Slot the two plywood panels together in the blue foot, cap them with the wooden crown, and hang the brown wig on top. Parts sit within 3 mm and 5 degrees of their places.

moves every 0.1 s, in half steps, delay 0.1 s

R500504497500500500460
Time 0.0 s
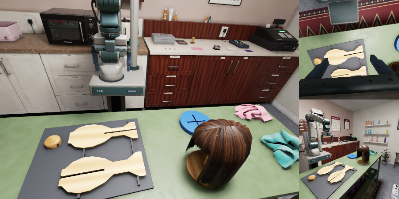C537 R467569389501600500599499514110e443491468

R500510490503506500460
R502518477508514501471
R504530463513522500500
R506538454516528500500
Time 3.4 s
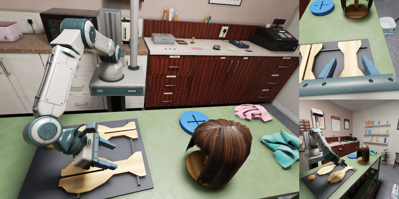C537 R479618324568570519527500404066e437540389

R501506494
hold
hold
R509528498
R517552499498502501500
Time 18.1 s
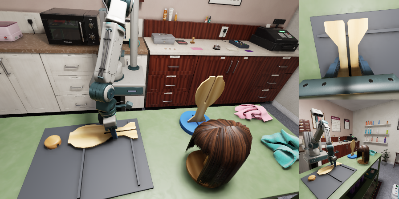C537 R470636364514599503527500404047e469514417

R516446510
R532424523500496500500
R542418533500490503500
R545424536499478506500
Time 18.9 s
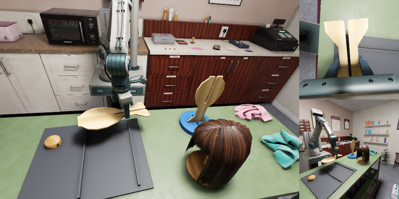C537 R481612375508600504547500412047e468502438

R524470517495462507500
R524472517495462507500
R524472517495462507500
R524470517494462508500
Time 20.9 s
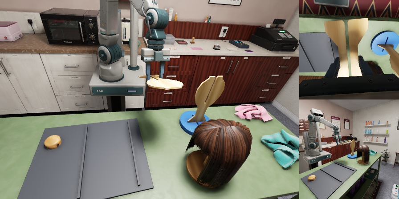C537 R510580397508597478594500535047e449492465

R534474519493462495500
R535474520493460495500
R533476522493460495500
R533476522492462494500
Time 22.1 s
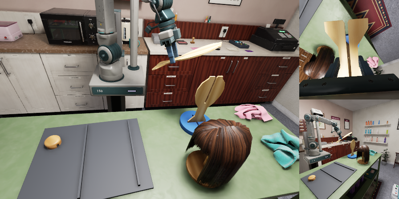C537 R531563413539591485535501594047e440491470

R534478526500462490500
R534478526500462490500
R533480525500462490500
R530482524501466492500
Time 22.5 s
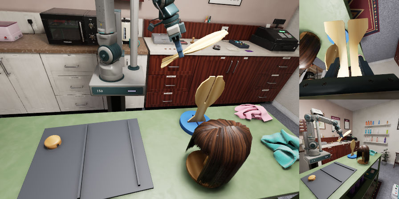C537 R538557419548588496507501600047e441491470

R528486521502470493500
R518490516501476494500
R513492510499484496500
R507496505500492497500
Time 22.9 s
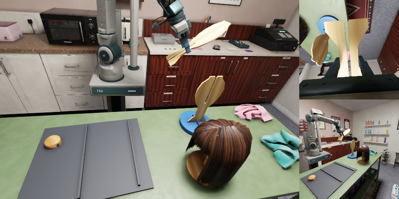C537 R544553424552585507484501599047e444491469

hold
hold
hold
R512496483502500490500
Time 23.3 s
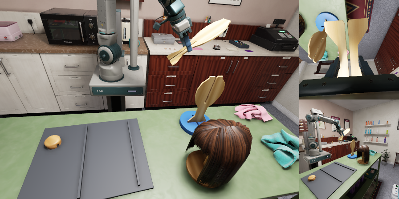C537 R544553425552585509481501598047e444491469

R524490470505500481500
R534482456507498471500
R539476450508498465500
R542474444508500462500
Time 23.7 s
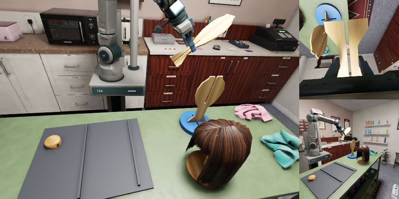C537 R549550420562577512480501598047e447491467

R544476443508500460500
R542474444508500460500
R542472444508500460500e535508486
R542472444507500461500
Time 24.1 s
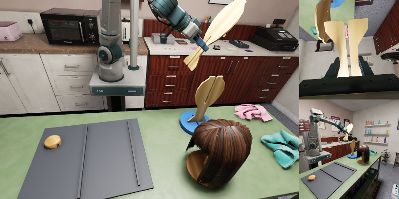C537 R558544409581556516480500598047e455493462

R544472446507500461500
R538470443509500461500
R535474445508500462500
R531498456506500469500
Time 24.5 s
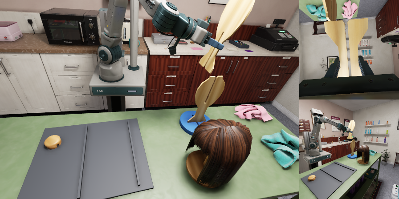C537 R567537398593531519480500598047e467497455

R521522469505500478500
R512538483503500487500
R504548492
R500558500
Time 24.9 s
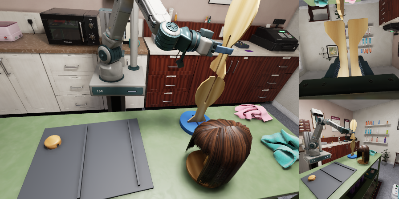C537 R571540391597514520480500598047e475501448

R499566498
R503604497
R505600496e528516490
R497600500e532518489
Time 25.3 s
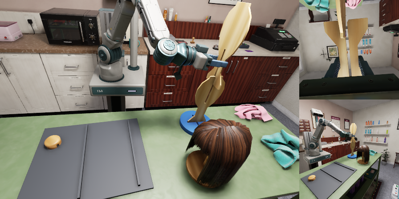C537 R572554391597514520480501598047e479504444

R500598500501500502500e530520486
R500586497e523518487
R499566498
R499552498
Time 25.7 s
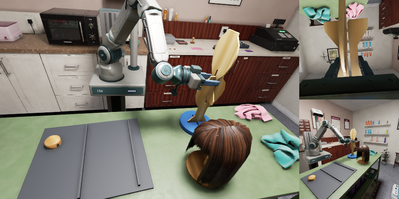C537 R572573391597514520480500598047e488511439

R500542497
R500524497
hold
hold
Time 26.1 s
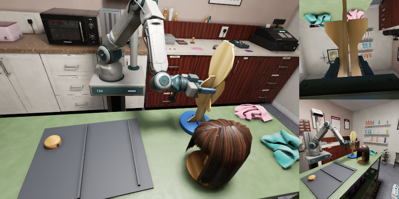C537 R571581391597514520480500598047e491514436

hold
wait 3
R497502497
hold
hold
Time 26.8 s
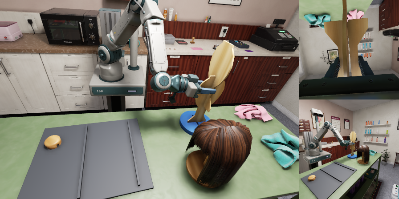C537 R571581391597514520480500598047e491514436

R500502497
R500504500
R498512504
R498526510
R499546508
R499562506
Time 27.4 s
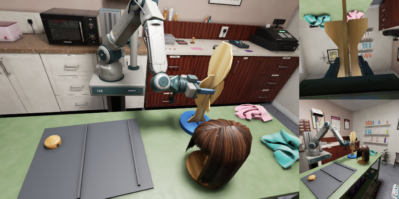C537 R571584393597514520480500598047e491515435

R498576501
R500584500e531536485
R500580497e531536487
R502570499
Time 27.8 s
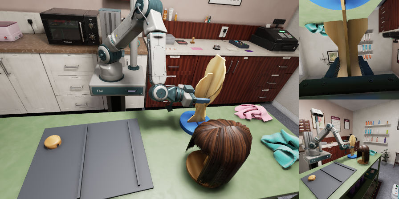C537 R571598393597514520480500598047e497523430

R499552498
R499538498
R502530499
R502528499
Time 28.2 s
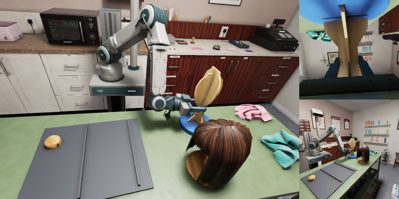C537 R571609393597514520480501598047e502530427

R500528500
R500524500
hold
R500512500
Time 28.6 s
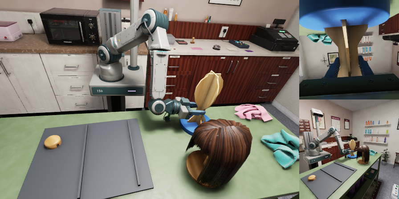C537 R571614393597513519480501598047e503533425

hold
hold
R501512502500498503527
hold
hold
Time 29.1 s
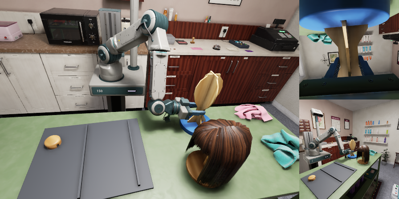C537 R571614393597513520480500598056e504534424

hold
R488502495
R468500490
R447498486
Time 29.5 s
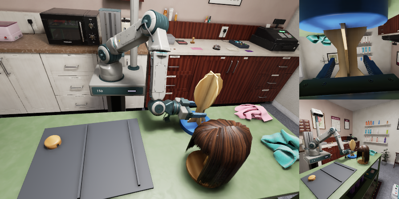C537 R570615394597514520479500598074e504534424

R429496483e475474498
R426496483e475476498
R433496485
R446498488
